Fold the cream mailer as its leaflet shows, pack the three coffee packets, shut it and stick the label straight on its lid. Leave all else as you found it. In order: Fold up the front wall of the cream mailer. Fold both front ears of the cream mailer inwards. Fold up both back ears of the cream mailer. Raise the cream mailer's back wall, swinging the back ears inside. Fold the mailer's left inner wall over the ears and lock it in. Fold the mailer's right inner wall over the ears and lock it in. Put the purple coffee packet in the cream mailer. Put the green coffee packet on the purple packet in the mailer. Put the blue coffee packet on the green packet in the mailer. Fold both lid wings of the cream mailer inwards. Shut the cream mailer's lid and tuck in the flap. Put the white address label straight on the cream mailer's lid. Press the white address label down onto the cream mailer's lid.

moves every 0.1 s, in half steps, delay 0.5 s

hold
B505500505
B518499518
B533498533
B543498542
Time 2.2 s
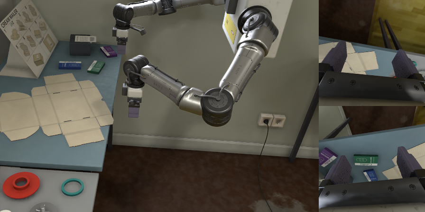C535 R469703659500600500504500400094e520665722 L491706538500600500504500400094e559667494

B542497541
B531496531
B514498515
hold
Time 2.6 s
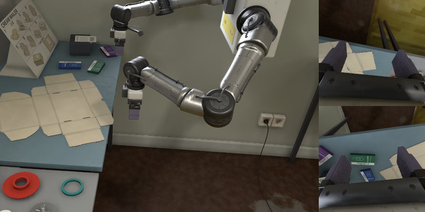C535 R464704655500600500508500400094e515665720 L490707534501600500508500400094e559667493

hold
hold
hold
hold
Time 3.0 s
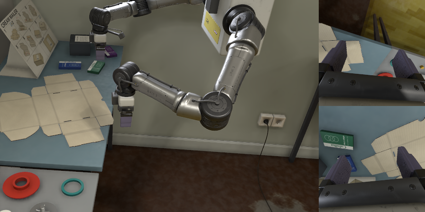C535 R443703638500600500519500402094e488665709 L483706521500600500518500402094e558667489

hold
hold
hold
hold
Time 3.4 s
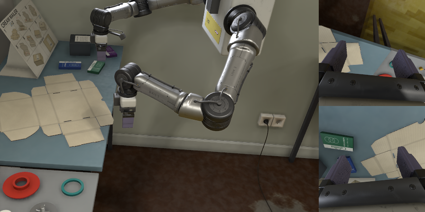C535 R445704639500600500518500402094e487665708 L484706522500600500518500402094e558667488

R500508500e500508500 L500508500e500508500
R500520500e500520500 L500520500e500520500
R500536500e500534500 L502536501e500534500
R500546500e500544500 L500546500e502542501
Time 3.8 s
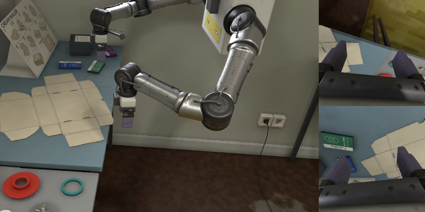C535 R445703639500600500518500402094e487665708 L484706522500600500518500402094e558667488

R502552501e503548500 L500552500e502546501
R500546500e502544501 L500546500e502544501
R500542500e500540500 L500544500e500542500
R498540499e500540500 L500540500e500540500
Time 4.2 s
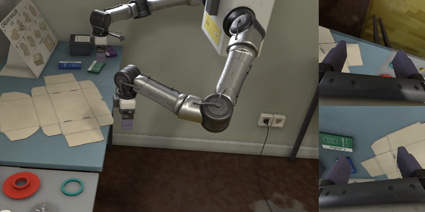C535 R445708639500600500518500402094e487669708 L484711522500600500518500402094e558671488

R500538500e500538500 L500536500e500538500
R500538500e500538500 L500536500e500538500
R500536500e500538500 L500538500e500538500
R500536500e500538500 L500536500e500538500
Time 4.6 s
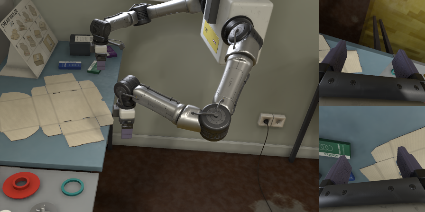C535 R445718639500600500518500402094e487679708 L484722522500600500518500402094e559681489

R500532500e499536502 L500532500e498536499
R500520500e497528500 L500520500e500528497
hold
hold
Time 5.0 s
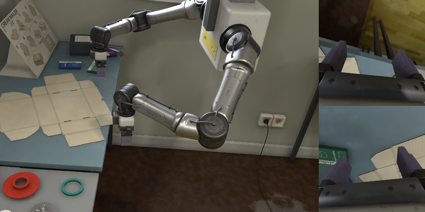C535 R445727639500600500518500402094e487688708 L484730522500600500518500402094e559690489

hold
hold
hold
R504502488496484502460 L471500520500496500500
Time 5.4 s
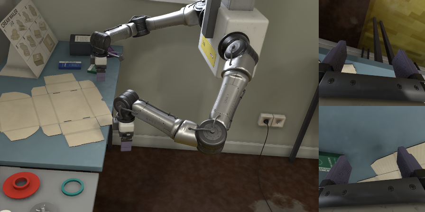C535 R445731639500600500518500402094e487693708 L484734522500600500518500402094e558695488

R507500475492470504460 L439498541500494500500
R507498472491464505460 L421494555500492500500
R506496474489464507500 L418494555500492500500
R510498472488464506500 L420494556500492500500
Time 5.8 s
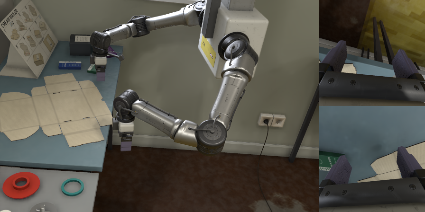C535 R445731639500600500518500402094e487693708 L484734522500600500518500402094e558695488

R511500470489464504460 L420494556499490502500
R510500472491464505460 L418494558499490502500
R508498473491464505460 L418494555500492500500
R508498473491464505460 L417494556500492500500
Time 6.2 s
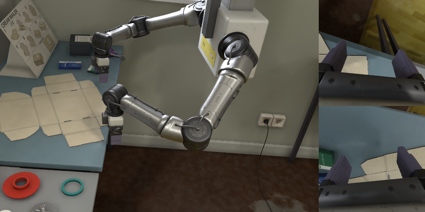C535 R446731634498600494539495408092e487694708 L471733530500600500523500403094e547698495

R510498472489466504460 L420494556499490502500
R511498470489464504460 L420494556499490502500
R510498472491464505466 L420496556500492503500
R510498472489464507500 L425498550500492503500
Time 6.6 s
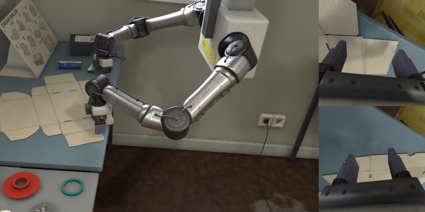C535 R449731628496599485563491423056e487694707 L453732543501600500530500405094e530698510

R511498473489464504500 L436502541500492500500
R511498473489466504500 L460516527500494500500
R510498472491466505500 L483528512499496502500
R514500470491464505500 L496536499
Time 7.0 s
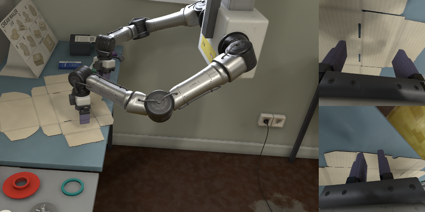C535 R451730621498597477582488443020e487695705 L436731555501600500536500407094e514694527

R514500470489464504500 L500534497
R510498475489464504500 L498528499
R510496475489464507500e494496488 L499522502
R510498475489464507500 L502516501
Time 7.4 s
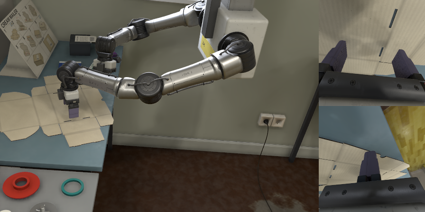C535 R452730616501595469594489468000e487695703 L424733563501600500541500409094e504686545

R510502475491464505500 L503514500
R509506479489466504500 L504514498500500500500
R508512486489466504500
R506518492491464505500
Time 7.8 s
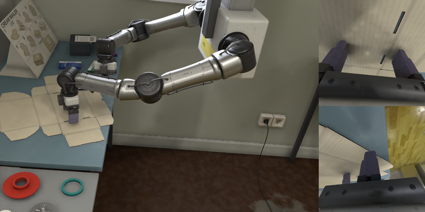C535 R455729610507593463599491496000e486696700 L424740563500600499542499409094e504688548

R507520495491466505500
R504514498495480503500
hold
hold
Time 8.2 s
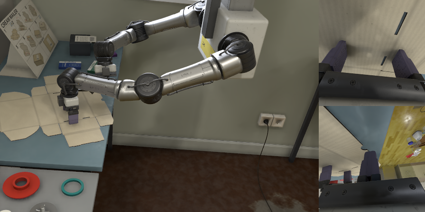C535 R457731604515590458596496526000e486697697 L424740563500600500541500409094e504688548

hold
hold
R503500502
hold
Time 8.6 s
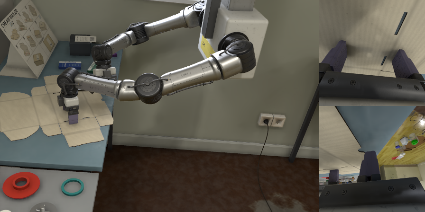C535 R458733603519588457591500542000e486698696 L424740563500600500541500409094e504688548

hold
hold
R503516500 L506514499
R500530500500500497500 L506516499
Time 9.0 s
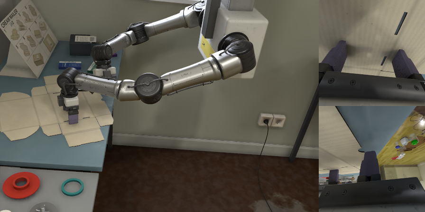C535 R458733603519588457591500541000e486698696 L424740563500600500541500409094e504688548

R498530499
R496520499
R492512497
R491506495
